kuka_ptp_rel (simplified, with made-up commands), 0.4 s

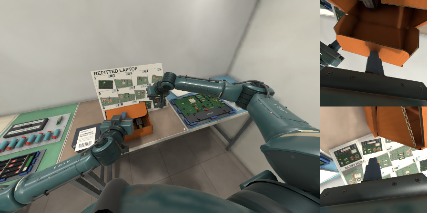R joints 78 44 -82 96 58 -57 -120, 610 -156 155, 61 24 -76, -6 97 25, 0. L joints 50 27 -77 121 -16 -75 -106, 499 7 174, 93 -26 -25, 26 97 -1, 0. Torso joints 435. Base. Head -20 40. Camera 109 -29 521, 72 -26 -64, -34 -94 0

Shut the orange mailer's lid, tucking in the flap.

R: PTP_REL {A1 4.00, A2 -12.08, A3 1.80, A4 -20.27, A5 20.44, A6 -7.31, A7 -14.61}
L: GRIP(0.1)
